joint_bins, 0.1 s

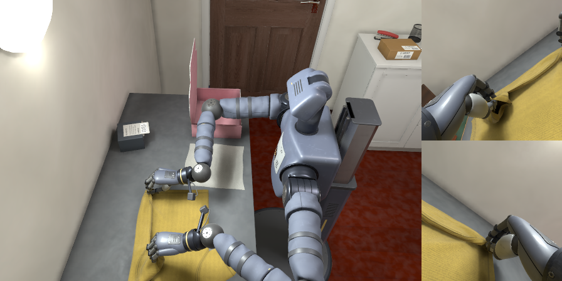R joints 84 1 -100 93 12 -84 99, 599 125 837, 56 5 -83, 83 7 56, 0, tips 15 42 123, 21 54 126, 4 54 125, -12 49 122, -28 51 110. L joints 1 95 -12 130 24 -45 78, 514 376 864, 43 4 -90, -90 -7 -43, 0, tips 16 -45 121, 21 -58 125, 4 -55 124, -12 -54 122, -28 -56 109. Torso joints 533. Base. Camera 293 864 1879, 7 -71 -70, -99 -11 1

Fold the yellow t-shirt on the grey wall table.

127 128 128 129 127 127 129 0 128 128 128 128 128 128 128 128 128 128 128 128 128 128 128 132 133 118 131 122 130 137 0 128 128 128 128 128 128 128 128 128 128 128 128 128 128 128 128 128 128 128
